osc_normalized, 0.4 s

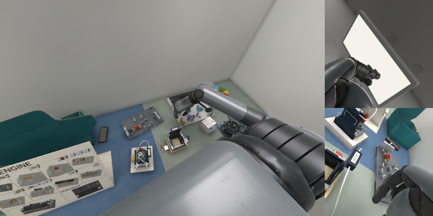R 396 -325 967, 7 -6 -100, 36 93 -3, 15, tips 16 25 123, 25 68 125, 6 44 74, -13 40 66. L 368 298 1714, 26 -60 76, -39 -78 -49, 96, tips 17 13 122, 29 -106 123, 6 -107 125, -18 -107 121. Base. Head -30 54. Camera 113 -37 1576, 51 -29 -81, -50 -87 0

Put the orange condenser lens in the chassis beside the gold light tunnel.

[-0.042, -0.098, -0.114, 0.081, 0.103, -0.191, 0.68, 0.000, 0.000, 0.000, 0.000, 0.000, 0.000, 0.000, 0.000, 0.000, 0.000, 0.000, 0.000, 0.000, 0.000, 0.000, 0.000, 0.000, 0.000, -1.00, 0.000, 0.000, 0.000, 0.000, 0.000, 0.000, 0.000, 0.000, 0.000, 0.000, 0.000, 0.000, 0.000, 0.000, 0.000, 0.000, 0.000]
